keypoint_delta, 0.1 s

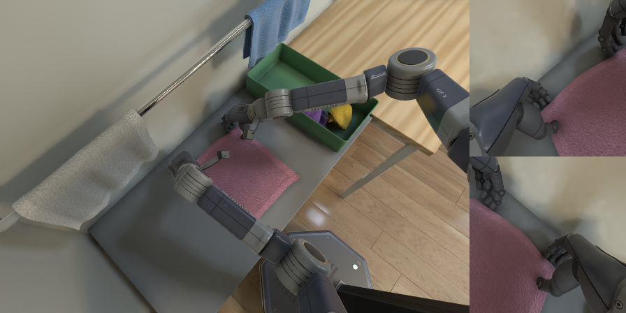R -15 759 415, -5 99 -8, -85 0 53, 40, tips 15 20 124, 21 75 125, 4 75 125, -13 73 122, -27 75 110. L -148 759 283, 8 99 6, 61 0 -79, 39, tips 15 -20 124, 21 -74 125, 4 -74 125, -12 -74 122, -28 -75 109. Camera 775, -2 92 40, 100 3 0

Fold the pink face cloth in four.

R503502498482499511517499489t501517497i500491499m500495499r500497500l500497500 L502502497497499504503499496t500496500i500502500m500502500r500505500l500505500
